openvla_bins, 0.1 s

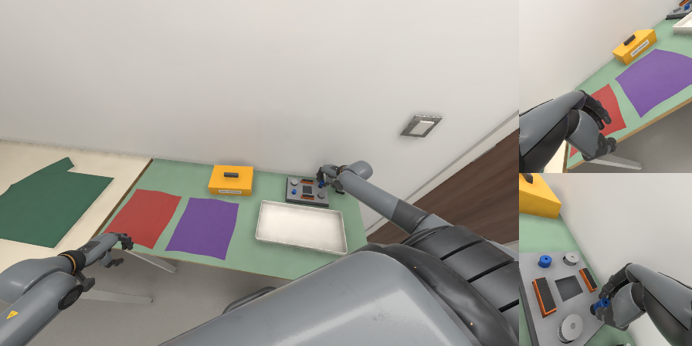R 305 44 836, 0 61 79, -36 -74 57, 11, tips 17 32 123, 25 61 124, 6 58 124, -13 42 57. L -448 264 569, 0 63 77, -7 77 -63, 24, tips 17 -26 123, 25 -67 124, 6 -67 124, -13 -41 66. Base. Camera 739, 0 -63 -78

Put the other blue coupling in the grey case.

128 130 129 128 128 128 0 128 128 128 128 128 128 128 128 128 128 128 128 128 128 128 128 128 128 66 128 128 128 128 128 128 128 128 128 128 128 128 128 128 128
